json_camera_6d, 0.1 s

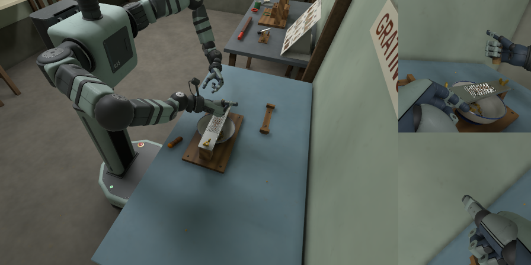R 123 -123 830, 77 -44 46, 60 75 -28, 0, tips 55 80 67, 18 33 50, 4 31 46, -10 30 45. L 46 -202 1004, -61 77 -21, -76 -49 43, 25, tips 12 -13 104, 13 -65 105, 6 -36 62, -8 -34 55. Base. Camera 751, 1 -66 -75
{"right": {"position": [0.123, -0.123, 0.830], "rotation": [0.225, -0.491, -0.842, 0.601, 0.750, -0.277], "gripper": 0.000, "thumb": [0.055, 0.080, 0.067], "index": [0.018, 0.033, 0.050], "middle": [0.004, 0.031, 0.046], "ring": [-0.010, 0.030, 0.045]}, "left": {"position": [0.046, -0.202, 1.004], "rotation": [-0.224, -0.419, -0.880, -0.762, -0.488, 0.426], "gripper": 0.025, "thumb": [0.012, -0.013, 0.104], "index": [0.013, -0.065, 0.105], "middle": [0.006, -0.036, 0.062], "ring": [-0.008, -0.034, 0.055]}, "base": [0.000, 0.000, 0.000]}

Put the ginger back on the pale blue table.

{"right": {"position": [0.122, -0.158, 0.792], "rotation": [0.221, -0.416, -0.882, 0.673, 0.720, -0.171], "gripper": 0.000, "thumb": [0.054, 0.081, 0.067], "index": [0.019, 0.036, 0.047], "middle": [0.004, 0.034, 0.045], "ring": [-0.010, 0.033, 0.042]}, "left": {"position": [0.060, -0.197, 0.960], "rotation": [-0.136, -0.526, -0.839, -0.809, -0.430, 0.401], "gripper": 0.025, "thumb": [0.012, -0.014, 0.105], "index": [0.013, -0.065, 0.105], "middle": [0.005, -0.036, 0.063], "ring": [-0.008, -0.034, 0.056]}, "base": [0.000, 0.000, 0.000]}
